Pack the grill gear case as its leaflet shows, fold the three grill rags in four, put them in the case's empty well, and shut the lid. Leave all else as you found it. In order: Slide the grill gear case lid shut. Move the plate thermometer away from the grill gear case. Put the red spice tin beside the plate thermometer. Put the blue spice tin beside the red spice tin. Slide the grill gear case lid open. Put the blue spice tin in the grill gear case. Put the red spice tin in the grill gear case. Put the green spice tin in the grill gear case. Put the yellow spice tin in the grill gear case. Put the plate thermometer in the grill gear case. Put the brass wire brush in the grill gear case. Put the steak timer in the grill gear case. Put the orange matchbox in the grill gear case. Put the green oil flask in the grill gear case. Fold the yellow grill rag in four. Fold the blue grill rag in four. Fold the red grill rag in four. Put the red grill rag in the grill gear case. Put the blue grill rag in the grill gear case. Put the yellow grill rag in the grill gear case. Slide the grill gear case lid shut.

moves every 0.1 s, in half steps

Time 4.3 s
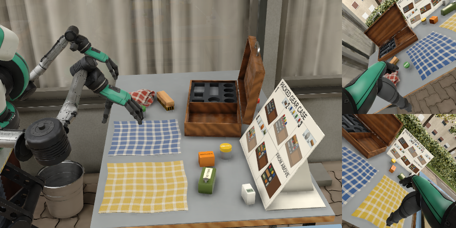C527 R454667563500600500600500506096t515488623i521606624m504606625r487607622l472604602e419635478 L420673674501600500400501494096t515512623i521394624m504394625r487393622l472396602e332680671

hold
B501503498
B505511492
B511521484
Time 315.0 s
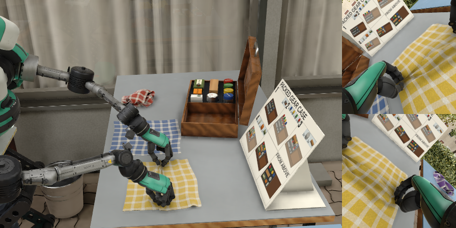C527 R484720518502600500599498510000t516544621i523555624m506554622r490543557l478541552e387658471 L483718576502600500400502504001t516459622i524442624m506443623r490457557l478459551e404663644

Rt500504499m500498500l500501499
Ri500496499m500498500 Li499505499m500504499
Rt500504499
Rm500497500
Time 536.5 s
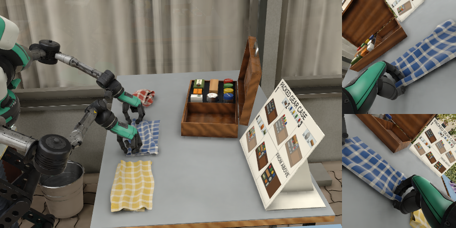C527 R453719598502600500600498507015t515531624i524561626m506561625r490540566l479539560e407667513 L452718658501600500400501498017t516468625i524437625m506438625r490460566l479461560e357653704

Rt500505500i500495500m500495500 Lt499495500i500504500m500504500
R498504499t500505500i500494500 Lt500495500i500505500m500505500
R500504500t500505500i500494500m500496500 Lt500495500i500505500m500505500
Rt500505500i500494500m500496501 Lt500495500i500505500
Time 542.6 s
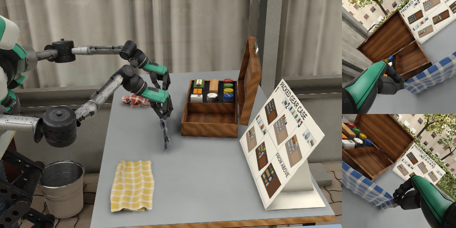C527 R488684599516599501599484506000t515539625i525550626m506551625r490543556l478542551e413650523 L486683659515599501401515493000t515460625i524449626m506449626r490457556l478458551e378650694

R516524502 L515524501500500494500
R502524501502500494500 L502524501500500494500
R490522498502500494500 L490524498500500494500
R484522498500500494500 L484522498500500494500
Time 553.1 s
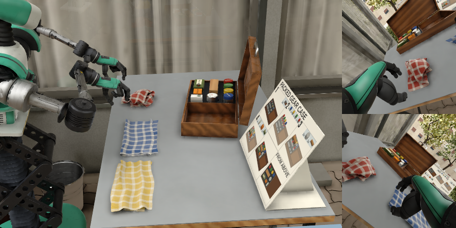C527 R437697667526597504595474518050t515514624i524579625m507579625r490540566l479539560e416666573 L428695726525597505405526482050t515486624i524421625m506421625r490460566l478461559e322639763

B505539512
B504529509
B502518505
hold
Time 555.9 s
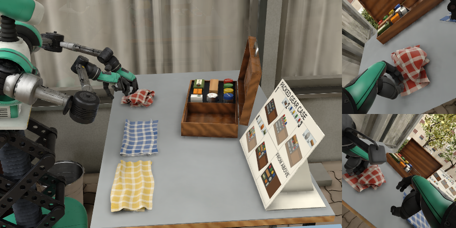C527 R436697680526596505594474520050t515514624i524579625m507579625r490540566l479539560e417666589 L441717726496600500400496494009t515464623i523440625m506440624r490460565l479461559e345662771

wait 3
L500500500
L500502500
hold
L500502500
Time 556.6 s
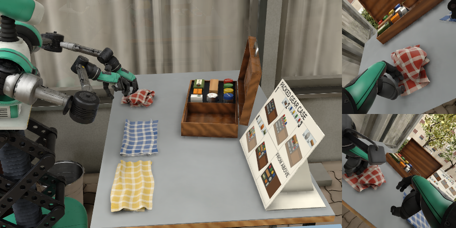C527 R436697680526596505594474520050t515514624i524579625m507579625r490540566l479539560e417666589 L441717726496600500400496494014t515467624i523439626m506439625r490459566l479461560e345663770

L500502500
L500502500
L500502500
hold
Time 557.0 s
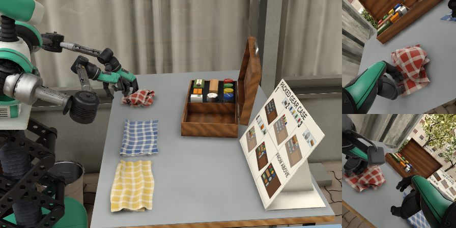C527 R436697680526596505594474520050t515514624i524579625m507579625r490540566l479539560e417666589 L441717727497600500400496494014t515467624i523439626m506439625r490459566l479461560e345663770

hold
hold
L496500500
L492500499
L487502500
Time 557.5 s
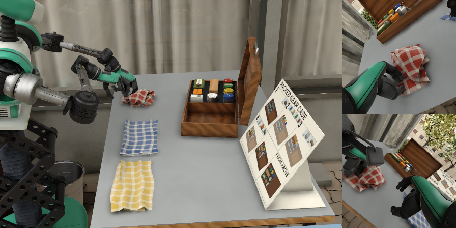C527 R436697680526596505594474520050t515514624i524579625m507579625r490540566l479539560e417666589 L440717726497600500400497494014t515467624i523438626m506439625r490459566l479461560e345662771

L483502500
L477504500
L475504499
L473502499i501500499
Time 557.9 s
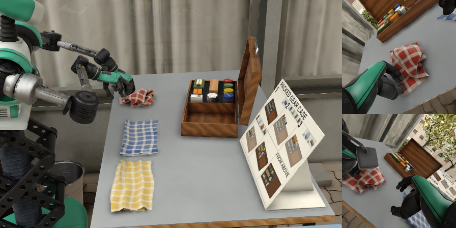C527 R436697680526596505594474520050t515514624i524579625m507579625r490540566l479539560e417666589 L436718726497600500400497494014t515467624i523438626m506439625r490459566l479461560e342661772

L471502498
L468502499
L468502499
L468500499
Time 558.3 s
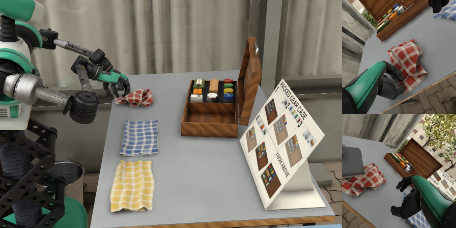C527 R436697680526596505595474520050t515514624i524579625m507579625r490540566l479539560e417666589 L430718726497600500400497494014t515467624i524438625m506439625r490459566l479461560e337659773

L468500499i499501500
L468500499m501499500
L470500500
L475500499
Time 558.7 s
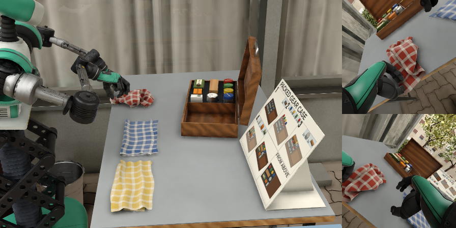C527 R436697680526596505595474520050t515514624i524579625m507579625r490540566l479539560e417666589 L424718726497600500400497494014t515467624i523439625m507438625r490459566l479461560e332655775

L477500498
L481500499i500499500
L485500499i500499501
L489502500m499500501
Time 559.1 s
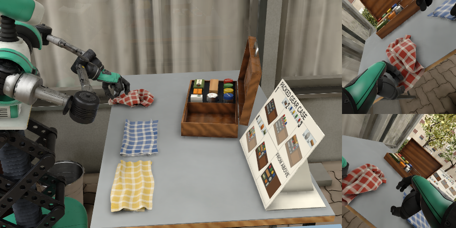C527 R436697680526596505594474520050t515514624i524579625m507579625r490540566l479539560e417666589 L420718726497600500400497494015t515467624i523438625m507438625r490459566l479461560e330653775

hold
Li500501500
hold
Lm500500499
L500500500500500500500t500502500i500499499m500498499
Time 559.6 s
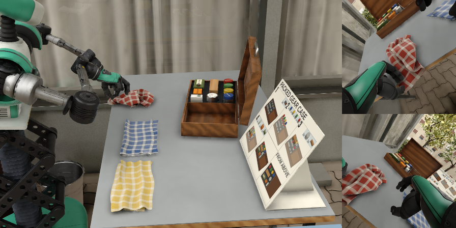C527 R436697680526596505594474520050t515514624i524579625m507579625r490540566l479539560e417666589 L419718726497600500400497494014t515468624i524438626m506439625r490459566l479461560e329652775

L500496500501500498500t500504500i501496499m500495499
L498492499502500494500t500502500i501498500m500498500
L496488499501500492500t500506500i500494500m500494500
L496486500502500490500t500503500i500498500m500498500
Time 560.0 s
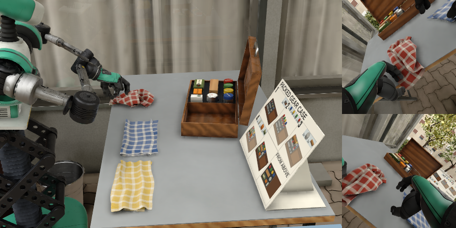C527 R436697680526596505594474520050t515514624i524579625m507579625r490540566l479539560e417666589 L419716726501600500400501494024t515472624i524434625m506434625r490459566l479461560e328651776

L497490501500500487500t500506500i499494500m500494500
L496496500500502487500t500502500i500498500m500499500
L493500502501502485500t500505500i500495500m500496500
L492502499501502485500t500502500i500498500m500498500
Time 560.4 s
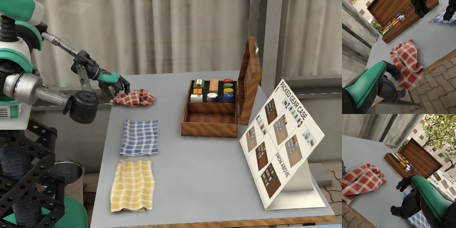C527 R436697680526596505594474520050t515514624i524579625m507579625r490540566l479539560e417666589 L418715726511599501401511495032t515476624i524429625m506430625r490459566l479461560e324648776

L492502499500502483500t500504500i500496500m500496500
L492502499500502483500i500498500
L492502499500502483500t500504500i500497500m500497500
L492502499501502485500t500502500
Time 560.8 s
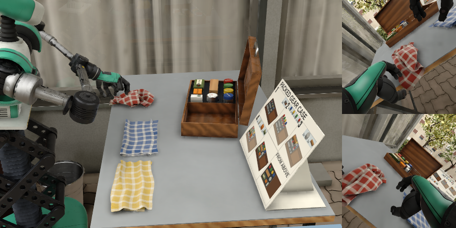C527 R436697680526596505594474520050t515514624i524579625m507579625r490540566l479539560e417666589 L417716726522597501403522497039t515480624i524426625m506426625r490459566l479461560e321645776

L492502499501502485500t500503500i500497500m500497500
L494502500499500485500
L494502500500500483500t500503500i500497500m500497500
L492504499502502484500i500499500
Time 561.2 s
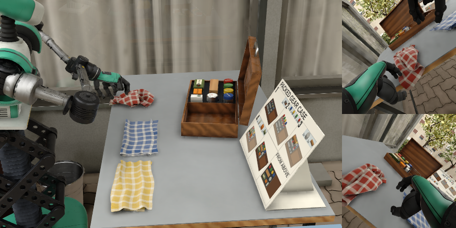C527 R436697680526596505594474520050t515514624i524579625m507579625r490540566l479539560e417666589 L416716726533594501406533497045t515483624i524423625m506423625r490459566l479461560e319643776

L491502501502502484500t500503500i500498500m500498500
L491502501499502485500
L494502500499502485500t500503500i500497500m500498500
L494504498501502485500i500498500
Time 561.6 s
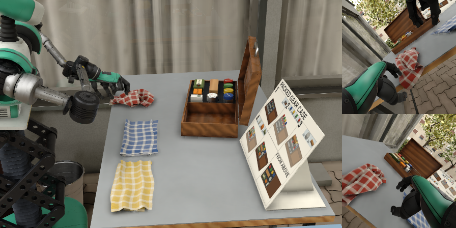C527 R436697680526596505594474520050t515514624i524579625m507579625r490540566l479539560e417666589 L415716726543590501410543499050t515485624i524421625m506421625r490459566l479461560e317642776

L494504498502500484500
L492506499501498481500t501500500i500501500
L492508499501498481500i500501500m500501500
L494508498501498479500t500499500
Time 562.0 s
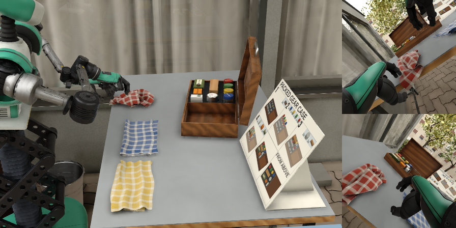C527 R436697680526596505594474520050t515514624i524579625m507579625r490540566l479539560e417666589 L414717725554584502416554499050t515486624i524421625m506421625r490459566l479461560e317644776

L494506498501498479500t500495500i500501500r500500499l500500499
L494506498501498481500t500499500r500501500l500501500
L494508498501498481500t500497500i500502500m500501500
L494508498501496479500t500500501
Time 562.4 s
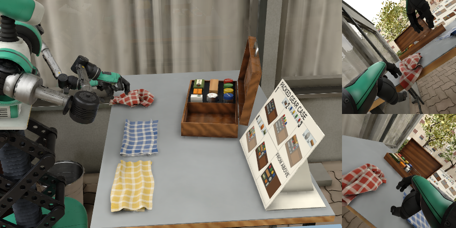C527 R436697680526596505594474520050t515514624i524579625m507579625r490540566l479539560e417666589 L413719725566575503425566498047t515483624i524422625m506422625r490460566l479461560e318648775

L492508497501496479500t500497500
L494506498501498481500t499500500l500499500
L492506497501498481500t500500499m500501500
L492504497501498479500i500501500
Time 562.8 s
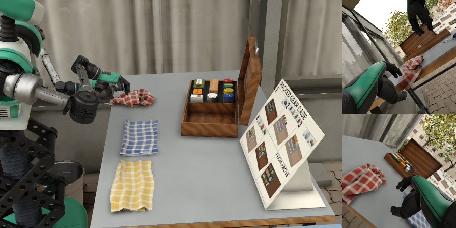C527 R436697680526596505594474520050t515514624i524579625m507579625r490540566l479539560e417666589 L412719725576565505435576497045t515482624i524423625m506423625r490460566l479461560e319654775

L493504495501496479500t500497500
L493502495501496481500t500500501
L493500495501496481500t500498500i500501500
L492500497502496482500t500494499i500504500m500504500r500499498l500500498
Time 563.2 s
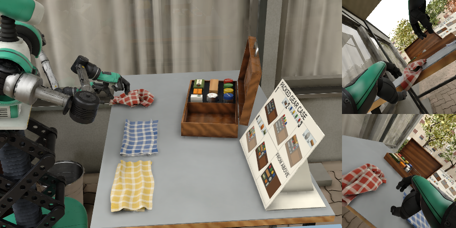C527 R436697680526596505594474520050t515514624i524579625m507579625r490540566l479539560e417666589 L411719724584554507446584496043t515481624i524424625m506423625r490460566l479461560e320660773

L494500498502496482500t500499500i500501500m500502500r500499500l500501500
L495500496502496482500t500496500i500501500r500500499l500500499
L495500496502498484500t500503500r500500501l500500501
L495502496500498487500t500502500
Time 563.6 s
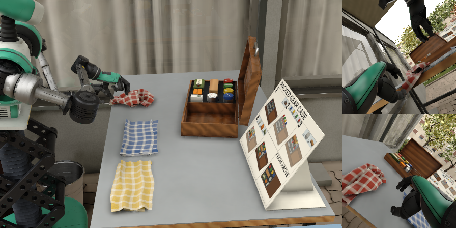C527 R436697680526596505594474520050t515514624i524579625m507579625r490540566l479539560e417666589 L410719723590543510457590496039t515479624i524426625m506425625r490460566l478461559e321665771

hold
L498500499m500501500
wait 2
Lt500502500i500498500m500498500
L502502501501500498500t500504500i500497500m500496500
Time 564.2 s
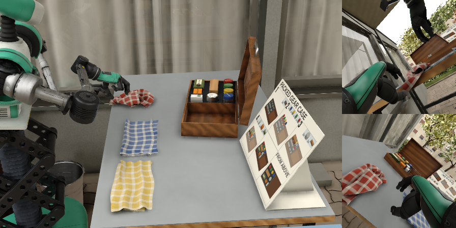C527 R436697680526596505594474520050t515514624i524579625m507579625r490540566l479539560e417666589 L410719723590542510459591495042t515481624i524425625m506425625r490460566l478461560e321667771

L504508501i500497500
L504510501
L504512501
L504510500t500502500i500498500m500498500
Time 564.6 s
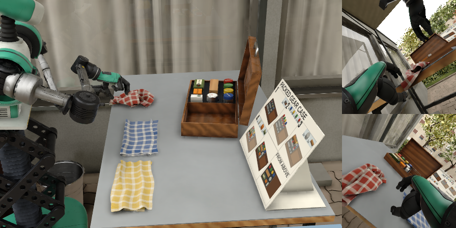C527 R436697680526596505594474520050t515514624i524579625m507579625r490540566l479539560e417666589 L411721724591541510460591496047t515484624i524423625m506422625r490460566l478461560e321668770

L508508501
L510504502
L510504502
L511504500
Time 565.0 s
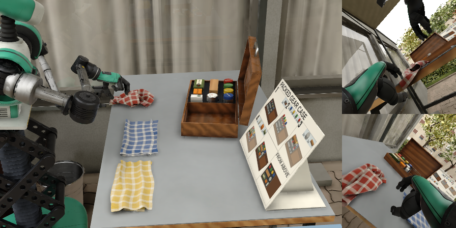C527 R436697680526596505594474520050t515514624i524579625m507579625r490540566l479539560e417666589 L413723724591541510459591496050t515486624i524421625m506420625r490460566l478461560e322670770

L513502500501500498500
L513498500
L512498502
L510498502
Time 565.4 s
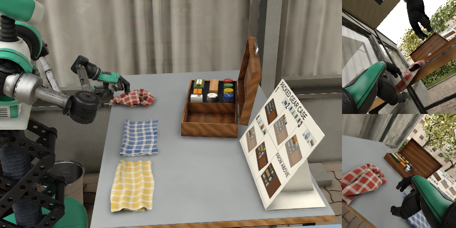C527 R436697680526596505594474520050t515514624i524579625m507579625r490540566l479539560e417666589 L415723724591540510460592496050t515486624i524421625m506420625r490460566l478461560e323671769

L511500500
L511500500
L513500500
L513498500
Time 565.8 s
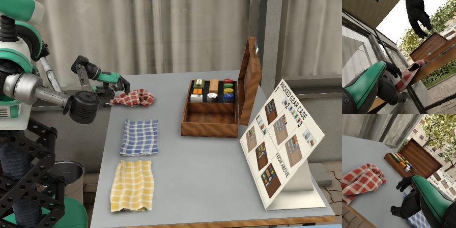C527 R436697680526596505594474520050t515514624i524579625m507579625r490540566l479539560e417666589 L418723724591540510460592496050t515486624i524421625m506420625r490460566l478461560e324672769

L513498500
L510500502
L506500500
hold
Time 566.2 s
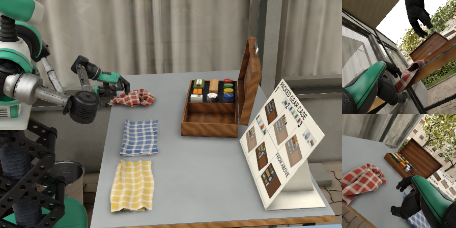C527 R436697680526596505594474520050t515514624i524579625m507579625r490540566l479539560e417666589 L420723724591540510460592496050t515486624i524421625m506420625r490460566l478461560e325672769

L500498500
hold
Lt500497500i500503500m500502500
L498498499t500494500i500505500m500504500
hold
L496498500t500496500i500505500m500504500
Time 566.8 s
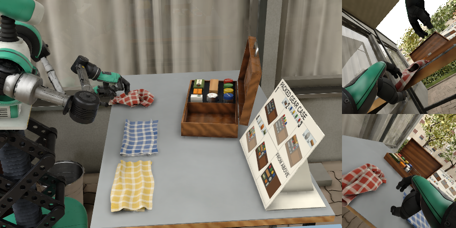C527 R436697680526596505594474520050t515514624i524579625m507579625r490540566l479539560e417666589 L420722724591540510460592496042t515481624i524425625m506424625r490460566l478461560e324672769

L496498500t500496500i500504500m500504500
L496496500i500504500m500504500
L496496499t500497500i500504500m500504500
Lt500496500i500504500m500504500
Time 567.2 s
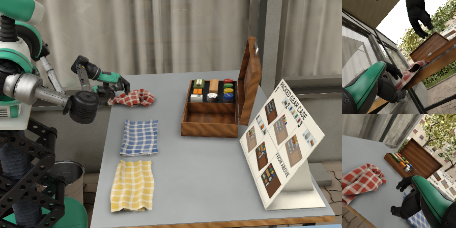C527 R436697680526596505594474520050t515514624i524579625m507579625r490540566l479539560e417666589 L419722724591540510460592496034t515478624i524430625m506428625r490460566l478461560e324671769

L496498499i500504500m500504500
L496496500t500496500i500504500m500504500
Lt500496500i500504500m500504500
L498496499t500496500i500504500m500504500
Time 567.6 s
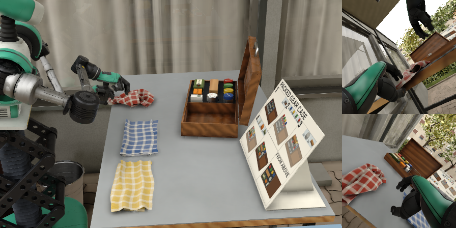C527 R436697680526596505594474520050t515514624i524579625m507579625r490540566l479539560e417666589 L418721724591540510460592496025t515474624i524435625m506433625r490460566l478461560e324671769

L496496499t500496500i500504500m500504500
L496496500t500496500i500504500m500504500
L496498500t500496500i500505500m500504500
L496498500t500496500i500505500m500504500
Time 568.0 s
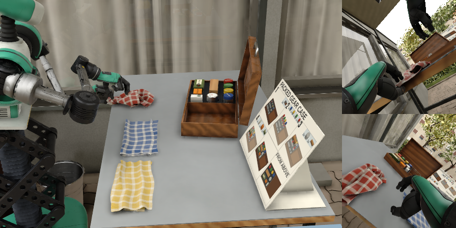C527 R436697680526596505594474520050t515514624i524579625m507579625r490540566l479539560e417666589 L417721724591540510460592496015t515469624i524440625m506438625r490460566l478461560e323670769

L496496499t500496500i500505500m500504500
Lt500496500i500505500m500504500
L497498501t500496500i500505500m500504500
L497498501t500496500i500505500m500504500
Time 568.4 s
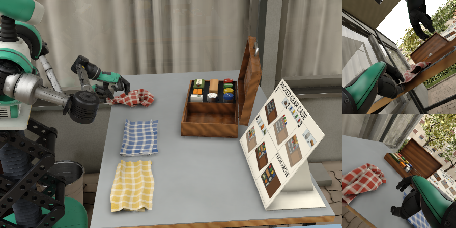C527 R436697680526596505594474520050t515514624i524579625m507579625r490540566l479539560e417666589 L417720724591540510460592496005t515464624i524446626m506443625r490460566l478461560e323670770

Lt500496500i500505500m500504500
Lt500496500i500505499m500504500
Lt500495500i499505499m500504500
Lt500494500m500504500
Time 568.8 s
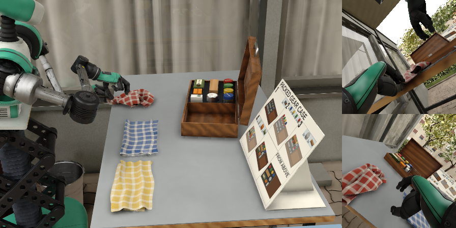C527 R436697680526596505594474520050t515514624i524579625m507579625r490540566l479539560e417666589 L417720724591540510460592496000t515461625i525450626m506447625r490460566l478461560e323670770

Lt500493499m500505500
Lt500493499m500505500
Lt501493498m500503499
Lt501487496i498507498m500505497r500500498l501500498
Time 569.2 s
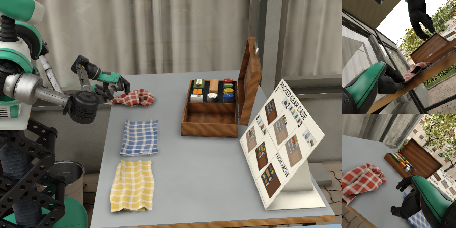C527 R436697680526596505594474520050t515514624i524579625m507579625r490540566l479539560e417666589 L417720724591540510460592496000t514461626i524450626m506449627r490460566l478461560e323670770

Lt502481493i497509496m499508495r500500497
Lt502481493l501500497
Lr500500497l501500497
Lt503481493r500500497
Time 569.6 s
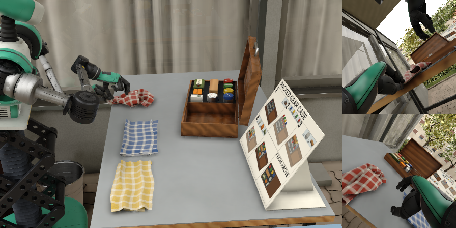C527 R436697680526596505594474520050t515514624i524579625m507579625r490540566l479539560e417666589 L417720724591540510460592496000t514460625i524452625m506450626r490460562l479461556e323670770

R503496499504500501500 L503494499499500502500l500500498
R506494496508500503500 L504486500r500500497l500500498
R508492495513498505500 L506478500499500502500l500500498
R510490495515498506500 L508476501499500502500r500500497l500499498
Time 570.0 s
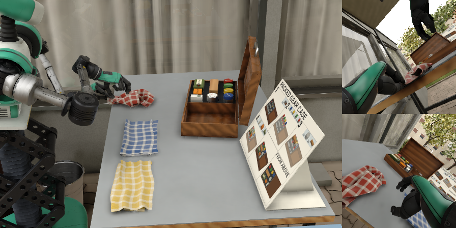C527 R437696679523597512595475519050t515514624i524579625m507579625r490540566l479539560e417667586 L418717724591541510459591496000t514460625i524452625m506450626r491460559l479461554e323668770

R510490495515498506500 L508476501499500504500l500499498
R510490495515498506500 L508478501r499499498l500499498
R511490493515498506500 L510478502500500504500
R513490494515498506500 L512478502500500504500l500499499
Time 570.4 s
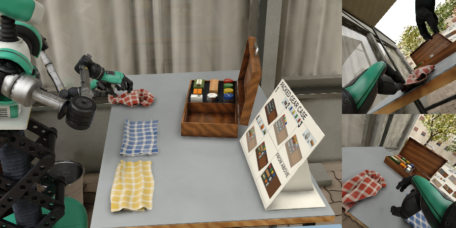C527 R439694679519596522596477517050t515514624i524579625m507579625r490540566l479539560e415668580 L420713725589544510456590495000t514460625i524452625m506450626r490459557l478459552e322665772

R512490496515500506500 L516474502499500504500r500499499
R510490495515500506500 L520472503498500506500l500499499
R510490495517498506500 L528468506499498508500r500498499
R511492493517498506500 L534464506498498510500
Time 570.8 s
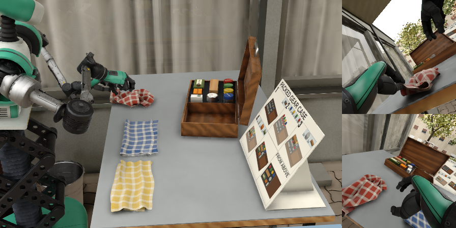C527 R441692678515593533597479515050t515514624i524579625m507579625r490540566l479539560e413669575 L424707725587548510452588494000t514460625i524452625m506450626r490458556l478458551e323661773

R511492493515498506500 L537462505498498510500
R510490495515498506500e492496476 L538460506498498510500
R512490496515498506500e492496476 L538460506500498511500
R512490496515498506500e492498476 L540458506500498511500
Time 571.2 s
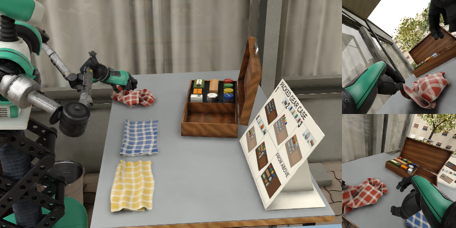C527 R443690678511590542597481515050t515514624i524579625m507579625r490540566l479539560e412668570 L432700727583555511446584493000t514460625i524452625m506450626r490457556l478458551e324658774

R511492493515498506500 L538458506498498512500
R510490495515498506500 L537456505498498512500
R510492495515500506500 L535454504498498512500
R510492495517500506500 L535454502498498512500
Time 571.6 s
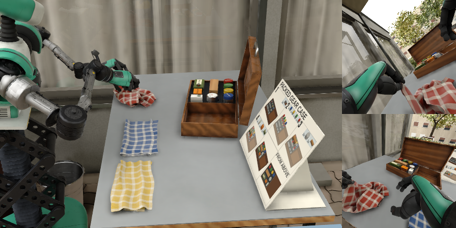C527 R445688677507585552598484513050t515514624i524579625m507579625r490540566l479539560e410669566 L440691728578562511439579491000t514460625i524452625m506450626r490457556l478458551e326656775

R510494495515498506500 L533452502497498514500e518486502
R511492498515496506500t500501500i500499500m500499500 L530450500499498515500
R510494497515496506500 L527446501499498515500
R510494497514496507500 L526448499496498516500
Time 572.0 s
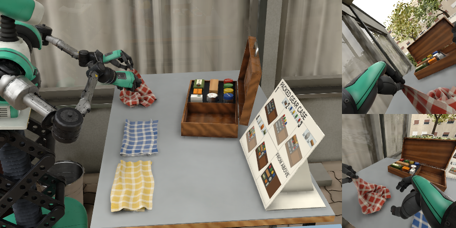C527 R447687677502579561598486514048t515515624i524578625m507579625r490540566l479539560e407670562 L446681728571570512431572489000t513460625i524452625m506450626r490457556l478458551e330653775

R509492499514496507500 L528444500496498518500
R509494499515496506500t500501500i500499500m500499500 L529442498496496518500
R507496498515496506500 L529442498498496518500
R506496500515494506500i500499500 L526444499498498516500
